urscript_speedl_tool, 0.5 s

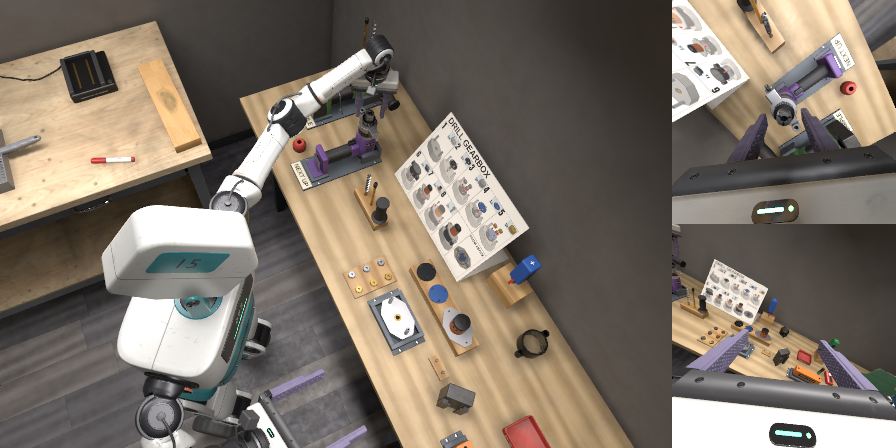R 46 1042 122, 81 37 45, 56 -28 -78, 128. L 156 1277 997, 0 100 0, -100 0 6, 62. Base. Camera 1506, 4 90 43, 100 -4 0

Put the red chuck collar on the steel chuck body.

speedl(in_tool([0.000, 0.000, 0.000, 0.00, 0.00, 0.00]), a=5) # right
rq_move(0) # right
speedl(in_tool([0.084, -0.003, -0.063, 0.13, -0.05, -0.21]), a=5) # left
rq_move(131) # left
set_base([0.000, 0.000, 0.000])
